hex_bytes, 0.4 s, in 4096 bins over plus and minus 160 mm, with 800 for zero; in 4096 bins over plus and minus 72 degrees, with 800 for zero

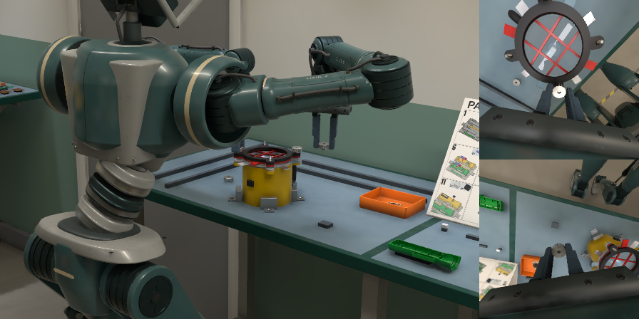R 193 463 1732, 0 100 1, -96 0 27, 24. L 0 516 1899, 0 100 1, -30 1 -95, 25. Base. Camera 659, 0 28 96, 100 -1 0

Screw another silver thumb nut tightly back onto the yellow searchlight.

800800800800800800FFF8017FF8007FA7F6260A3D800800800
